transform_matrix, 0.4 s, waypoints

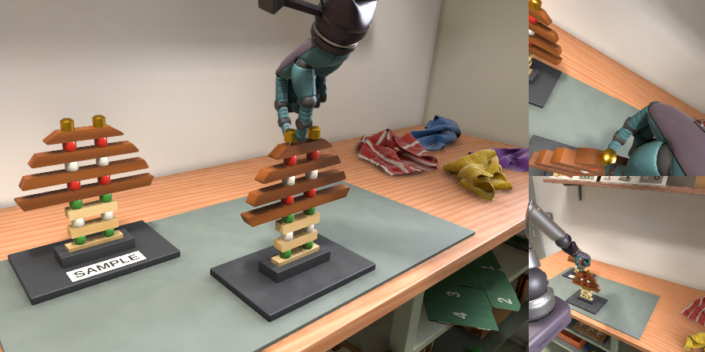R 467 107 247, -1 1 -100, 96 -26 -1, 2, tips 11 35 124, 19 60 125, 7 45 71, -10 41 63, -22 41 57. Base. Camera 29 537 394, 71 -62 -33, -64 -77 4
matrix: 0.263 0.965 -0.005 0.467 0.965 -0.263 0.006 0.107 0.005 -0.007 -1.000 0.247; gripper: 0.002; thumb: 0.011 0.035 0.124; index: 0.019 0.060 0.125; middle: 0.007 0.045 0.071; ring: -0.010 0.041 0.063; little: -0.022 0.041 0.057
base: 0.000 0.000 0.000

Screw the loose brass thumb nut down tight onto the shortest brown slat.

matrix: 0.264 0.965 -0.005 0.467 0.965 -0.264 0.006 0.107 0.005 -0.006 -1.000 0.248; gripper: 0.005; thumb: 0.017 0.031 0.124; index: 0.015 0.065 0.124; middle: 0.007 0.045 0.070; little: -0.021 0.041 0.057
